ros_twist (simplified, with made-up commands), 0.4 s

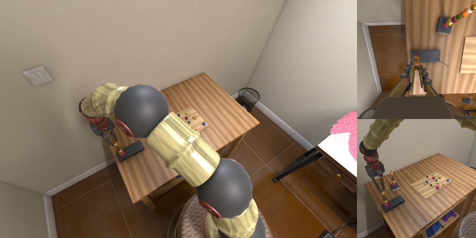R 519 450 203, 0 0 -100, 38 -92 0, 12. Base. Camera 50 185 977, 57 -11 -81, -18 -98 1

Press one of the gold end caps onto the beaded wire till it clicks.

twist: {linear: {x: -0.002, y: -0.001, z: -0.010}, angular: {x: 0.00, y: 0.00, z: 0.00}}
gripper: {position: 0.000}
cmd_vel: {linear: {x: 0.000, y: 0.000}, angular: {z: 0.000}}
